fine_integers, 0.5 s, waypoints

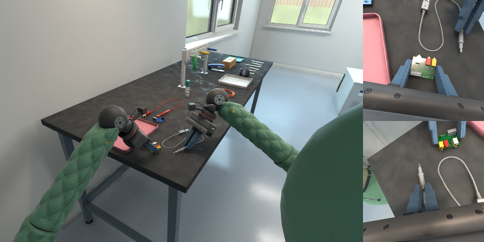R 692 -99 22, -19 60 -78, 95 30 0, 8. L 731 35 16, 18 -61 -77, -96 -28 0, 49. Camera 102 167 514, 80 -32 -51, -34 -94 5
69212,-9873,2215,-15048,-20471,-5322,845,73121,3522,1650,21025,-15675,7598,4892

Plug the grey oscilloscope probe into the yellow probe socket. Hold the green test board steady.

74052,-7555,3349,-15197,-20592,-5243,0,73076,3533,1600,21017,-15676,7612,3930
